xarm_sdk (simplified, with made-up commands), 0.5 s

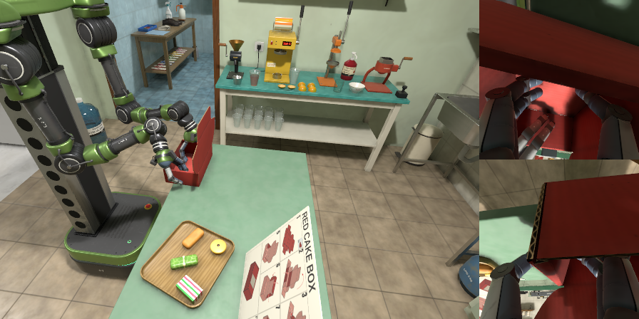R 524 -143 814, 52 -4 -85, 4 100 -2, 36, tips 0 -27 144, 12 29 146, -12 23 147. L 529 5 802, -1 -34 -94, 99 12 -5, 49, tips 0 34 145, 12 -33 146, -12 -33 146. Base. Camera 831 -905 1534, -7 79 -61, 99 12 4
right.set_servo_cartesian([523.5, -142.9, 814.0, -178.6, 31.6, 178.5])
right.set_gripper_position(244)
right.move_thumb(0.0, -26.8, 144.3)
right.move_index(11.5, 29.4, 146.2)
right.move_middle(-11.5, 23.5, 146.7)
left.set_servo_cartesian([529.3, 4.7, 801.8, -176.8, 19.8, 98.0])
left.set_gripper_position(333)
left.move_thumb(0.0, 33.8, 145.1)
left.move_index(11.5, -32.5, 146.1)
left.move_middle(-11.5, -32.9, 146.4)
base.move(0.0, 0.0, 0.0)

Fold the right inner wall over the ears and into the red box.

right.set_servo_cartesian([526.2, -146.6, 810.6, -184.8, 32.6, 175.1])
right.set_gripper_position(78)
right.move_thumb(0.0, -18.4, 142.7)
right.move_index(11.5, 20.7, 144.9)
right.move_middle(-11.5, 12.5, 144.7)
left.set_servo_cartesian([526.1, 5.4, 791.6, -176.4, 19.5, 98.1])
left.set_gripper_position(385)
left.move_thumb(0.0, 36.4, 145.5)
left.move_index(11.5, -42.6, 149.2)
left.move_middle(-11.5, -33.4, 146.4)
